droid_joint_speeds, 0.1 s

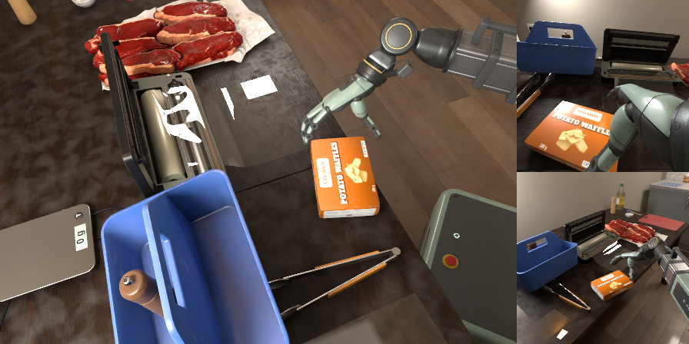R joints -2 94 43 37 40 -70 -22, 576 168 79, -22 42 -88, 88 47 0, 96, tips 15 -29 114, 21 122 114, 4 122 115, -13 123 111. Torso joints 460. Camera 446 719 765, 31 -48 -82, -89 -44 -8

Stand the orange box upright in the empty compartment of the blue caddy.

[-0.08, -0.17, -0.010, -0.010, 0.02, 0.18, -0.05, 0.00, 0.000, 0.000, 0.000, 0.000, 0.000, 0.000, 0.000, 0.000, 0.000, 0.000, 0.000, 0.000, 0.000]
